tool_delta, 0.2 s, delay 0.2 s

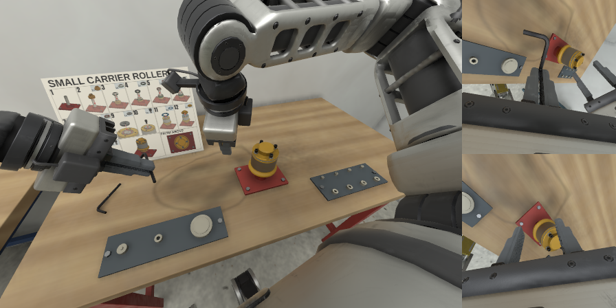R -6 217 273, 5 92 39, 11 -39 91, 51. L -165 225 193, 56 75 36, 63 -66 40, 4. Base. Camera 421, 0 70 71, 100 0 0

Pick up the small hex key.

R546495491486537426490 L492520502493493507496 B500500500
